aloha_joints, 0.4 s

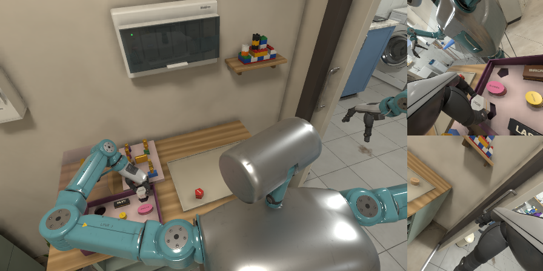R joints 133 96 -73 115 95 -97 19, 398 -463 256, 0 0 -100, 100 0 0, 96, tips 15 -12 123, 21 106 124, 4 106 125. L joints 111 76 -96 95 129 -92 -93, 429 373 68, 0 -1 -100, 38 93 -1, 19, tips 15 -23 124, 15 -69 126, 7 -44 63. Torso joints 177. Base. Camera -146 208 826, 74 -12 -66, -19 -98 -3
[1.930, 1.328, -1.670, 1.655, 2.247, -1.608, -1.620, 0.20, 0.015, -0.023, 0.124, 0.015, -0.069, 0.126, 0.007, -0.044, 0.063, 2.321, 1.682, -1.272, 2.015, 1.650, -1.697, 0.340, 1.00, 0.015, -0.012, 0.123, 0.021, 0.106, 0.124, 0.004, 0.106, 0.125, 0.177, 0.000, 0.000, 0.000]

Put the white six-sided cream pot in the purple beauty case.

[1.900, 1.327, -1.678, 1.649, 2.230, -1.585, -1.647, 0.04, 0.016, -0.033, 0.122, 0.016, -0.058, 0.123, 0.007, -0.044, 0.063, 2.321, 1.682, -1.272, 2.015, 1.650, -1.697, 0.340, 1.00, 0.015, -0.012, 0.123, 0.021, 0.106, 0.124, 0.004, 0.106, 0.125, 0.177, 0.000, 0.000, 0.000]
